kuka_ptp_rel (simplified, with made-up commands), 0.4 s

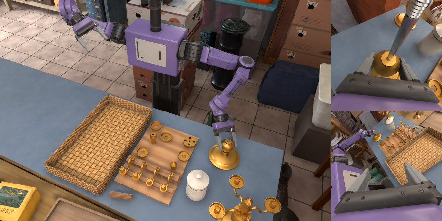R joints 142 68 79 110 120 88 -34, 400 -152 434, 17 74 -66, 88 -41 -24, 94. L joints 117 107 57 118 15 72 47, 478 579 97, 59 49 -64, 63 -77 0, 65. Torso joints 830. Base. Camera 1272 596 1101, -64 -28 -72, -40 92 1

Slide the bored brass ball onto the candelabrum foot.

R: PTP_REL {A1 -0.07, A2 -0.18, A3 -0.02, A4 -0.12, A5 0.02, A6 -0.07, A7 0.01}
L: PTP_REL {A1 -0.01, A2 -0.19, A3 -0.51, A4 -0.31, A5 -0.15, A6 -0.49, A7 0.53}
L: GRIP(54.9)
